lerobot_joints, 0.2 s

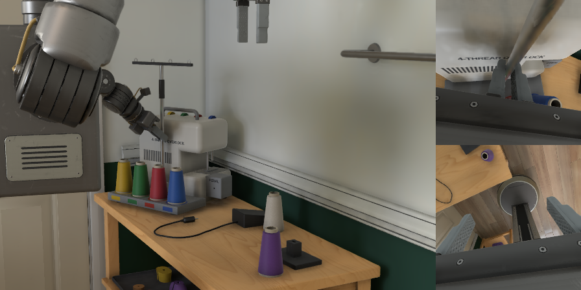R joints 158 -11 -135 83 -27 72 -160, 456 27 539, 0 0 -100, 0 -100 0, 110. L joints 116 106 -119 85 -36 -7 -93, 418 810 218, 70 29 -65, 38 -92 0, 10. Torso joints 787. Base. Camera 39 -1218 544, 26 95 -17, 96 -27 0
{"right_j1.pos": 158.2, "right_j2.pos": -10.9, "right_j3.pos": -135.1, "right_j4.pos": 82.9, "right_j5.pos": -26.8, "right_j6.pos": 72.2, "right_j7.pos": -160.3, "right_grip.pos": 100, "left_j1.pos": 116.4, "left_j2.pos": 106.4, "left_j3.pos": -119.0, "left_j4.pos": 85.3, "left_j5.pos": -36.0, "left_j6.pos": -6.7, "left_j7.pos": -93.4, "left_grip.pos": 9, "t1.pos": 787.2, "forward.pos": 0.0, "left.pos": 0.0, "turn_left.pos": 0.0}

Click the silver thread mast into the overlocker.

{"right_j1.pos": 158.2, "right_j2.pos": -10.9, "right_j3.pos": -135.1, "right_j4.pos": 83.0, "right_j5.pos": -26.8, "right_j6.pos": 72.2, "right_j7.pos": -160.3, "right_grip.pos": 100, "left_j1.pos": 116.1, "left_j2.pos": 106.2, "left_j3.pos": -121.4, "left_j4.pos": 85.2, "left_j5.pos": -33.2, "left_j6.pos": -6.5, "left_j7.pos": -93.2, "left_grip.pos": 0, "t1.pos": 787.2, "forward.pos": 0.0, "left.pos": 0.0, "turn_left.pos": 0.0}
